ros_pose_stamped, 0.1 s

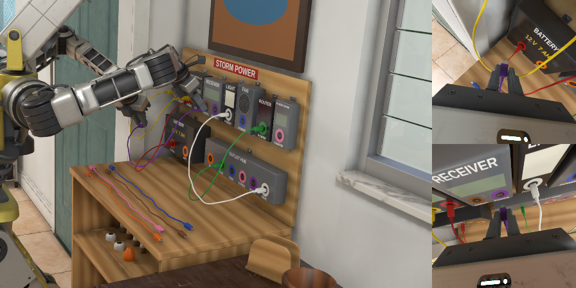R 609 -12 275, 64 -1 -77, -2 -100 0, 14. L 502 208 179, 54 34 -77, 53 -85 0, 17. Base. Camera -330 -1586 665, 52 81 -27, 85 -52 7
right_pose: {position: {x: 0.6090, y: -0.0121, z: 0.2751}, orientation: {x: 0.941, y: -0.008, z: 0.339, w: 0.002}}
right_gripper: {position: 0.0139}
left_pose: {position: {x: 0.5022, y: 0.2078, z: 0.1791}, orientation: {x: -0.903, y: -0.260, z: -0.327, w: 0.096}}
left_gripper: {position: 0.0167}
base: {forward: 0.0000, left: 0.0000, turn_left: 0.000}

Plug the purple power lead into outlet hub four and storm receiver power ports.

right_pose: {position: {x: 0.6123, y: -0.0126, z: 0.2745}, orientation: {x: 0.941, y: -0.006, z: 0.339, w: 0.002}}
right_gripper: {position: 0.0000}
left_pose: {position: {x: 0.5027, y: 0.2076, z: 0.1793}, orientation: {x: -0.903, y: -0.261, z: -0.328, w: 0.097}}
left_gripper: {position: 0.0000}
base: {forward: 0.0001, left: 0.0000, turn_left: 0.000}
